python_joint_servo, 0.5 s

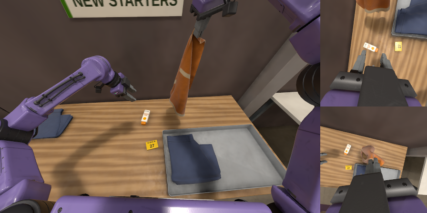R joints 138 14 69 49 -27 -113 40, 618 -132 614, 45 0 -89, 44 -87 22, 3. L joints 86 56 110 106 -57 -93 -9, 538 157 353, 27 -40 -88, -96 -9 -26, 44. Torso joints 823. Base. Camera 128 2 736, 66 2 -75, 3 -100 0
right.servo_j([2.405, 0.238, 1.209, 0.857, -0.479, -1.969, 0.698])
right.gripper.move(0.003)
left.servo_j([1.505, 0.969, 1.924, 1.858, -0.993, -1.631, -0.153])
left.gripper.move(0.044)
torso.move(0.823)
base.move(0.000, 0.000, 0.000)

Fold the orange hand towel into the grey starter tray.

right.servo_j([2.400, 0.135, 1.111, 0.645, -0.160, -2.210, 1.108])
right.gripper.move(0.000)
